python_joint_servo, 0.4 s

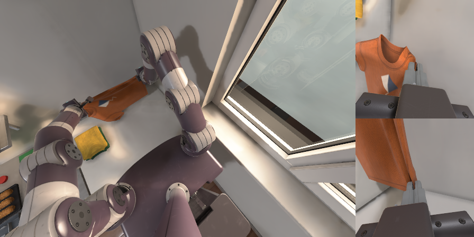R joints 4 45 -4 115 -7 -31 -86, 632 -210 312, 83 2 -56, 56 1 83, 4. L joints -1 -4 97 32 122 -2 -31, 630 184 313, 81 1 -59, 59 0 81, 4. Torso joints 835. Base. Camera -7 -38 890, 35 -27 -90, -61 -79 0
right.servo_j([0.063, 0.777, -0.070, 2.001, -0.131, -0.546, -1.503])
right.gripper.move(0.004)
left.servo_j([-0.019, -0.065, 1.693, 0.553, 2.123, -0.032, -0.541])
left.gripper.move(0.004)
torso.move(0.835)
base.move(0.000, 0.000, 0.000)

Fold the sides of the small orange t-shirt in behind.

right.servo_j([0.064, 0.848, -0.200, 2.123, -0.118, -0.584, -1.518])
right.gripper.move(0.000)
left.servo_j([-0.025, -0.104, 1.684, 0.662, 1.002, -0.060, 0.578])
left.gripper.move(0.005)
